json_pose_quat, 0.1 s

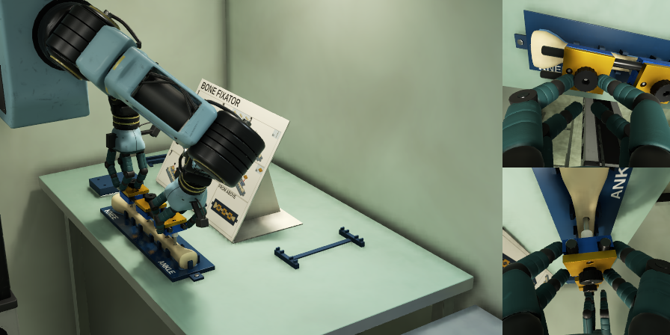R 303 -26 90, -6 59 -80, -100 -1 7, 49, tips 18 -31 131, 19 34 132, -19 29 131, -19 -29 131. L 278 164 112, -7 -2 -100, 18 -98 0, 21, tips 18 18 131, 19 -19 131, -19 -12 129, -19 14 130. Base. Camera -315 -1367 795, 48 79 -37, 85 -52 0
{"right": {"position": [0.303, -0.026, 0.090], "rotation": [0.195, -0.665, 0.678, 0.246], "gripper": 0.049, "thumb": [0.018, -0.031, 0.131], "index": [0.019, 0.034, 0.132], "middle": [-0.019, 0.029, 0.131], "ring": [-0.019, -0.029, 0.131]}, "left": {"position": [0.278, 0.164, 0.112], "rotation": [0.005, 0.995, 0.088, -0.038], "gripper": 0.021, "thumb": [0.018, 0.018, 0.131], "index": [0.019, -0.019, 0.131], "middle": [-0.019, -0.012, 0.129], "ring": [-0.019, 0.014, 0.130]}, "base": [0.000, 0.000, 0.000]}

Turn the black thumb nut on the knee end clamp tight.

{"right": {"position": [0.304, -0.026, 0.089], "rotation": [0.195, -0.666, 0.678, 0.245], "gripper": 0.034, "thumb": [0.018, -0.030, 0.131], "index": [0.018, 0.029, 0.131], "middle": [-0.019, 0.030, 0.131]}, "left": {"position": [0.280, 0.176, 0.111], "rotation": [-0.007, 0.973, -0.228, -0.038], "gripper": 0.006, "thumb": [0.018, 0.014, 0.130], "index": [0.019, -0.013, 0.129], "middle": [-0.019, -0.013, 0.130], "ring": [-0.019, 0.014, 0.129]}}
